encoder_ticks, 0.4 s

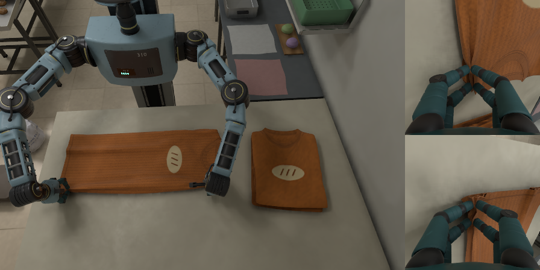R joints 90 37 -112 57 -71 92 17, 511 -317 27, -37 0 -93, -93 0 37, 2, tips 18 -5 130, 19 12 130, -19 8 129, -19 -9 129. L joints 88 33 -108 56 -72 93 -159, 517 276 27, -37 0 -93, -93 0 37, 0, tips 19 4 131, 19 -11 131, -19 -7 131, -19 9 131. Torso joints 643. Base. Camera 887 210 1023, -51 3 -86, 6 100 0
3077,2471,770,2699,1244,3099,2242,2,18,-5,130,19,12,130,-19,8,129,-19,-9,129,3054,2422,818,2690,1228,3112,243,0,19,4,131,19,-11,131,-19,-7,131,-19,9,131,643,0,0,2048

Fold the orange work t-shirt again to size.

3071,2463,770,2685,1244,3097,2236,0,19,21,113,19,-28,101,-19,-27,102,-19,26,103,3048,2413,817,2673,1227,3112,236,0,19,-24,111,19,32,98,-19,34,97,-19,-32,98,643,0,0,2048
